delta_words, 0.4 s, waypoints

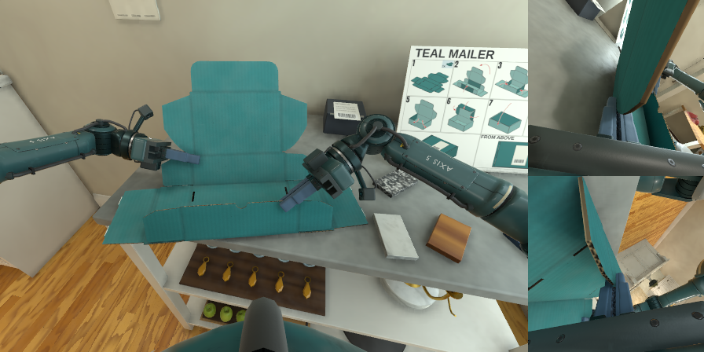R 44 340 298, -78 53 -34, 11 -42 -90, 2. L -164 335 433, 97 25 -3, 11 -54 -83, 3. Base. Head 0 42. Camera 406, 0 67 74, 100 0 0

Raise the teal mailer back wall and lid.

R left 2 down 6 away 5 tipnear 5 tipright 2 close 2 L left 1 down 5 near 3 tipaway 5 tipright 1 close 3 B500500500 E499500
